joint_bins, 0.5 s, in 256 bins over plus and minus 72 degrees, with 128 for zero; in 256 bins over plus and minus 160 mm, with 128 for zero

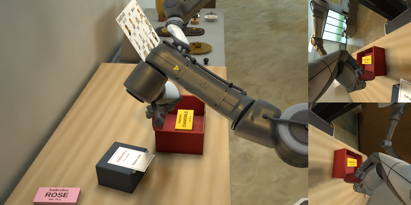R joints 83 51 -112 68 -6 55 19, 707 -150 959, 42 42 -81, -70 71 0, 18, tips 14 24 134, 25 58 136, 6 59 135, -11 73 132. L joints 50 40 -31 81 103 -83 -110, 707 159 960, 42 -41 -81, 70 71 0, 17, tips 14 -25 134, 25 -58 136, 6 -57 136, -11 -70 131. Torso joints 761. Base. Camera 563 984 1493, 16 -84 -51, -99 -16 -4

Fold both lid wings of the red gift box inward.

130 137 128 153 130 98 139 0 130 151 122 125 119 123 127 117 125 128 125 127 118 133 128 152 115 146 155 0 129 113 124 127 133 125 127 136 125 128 130 128 127 128 128 128
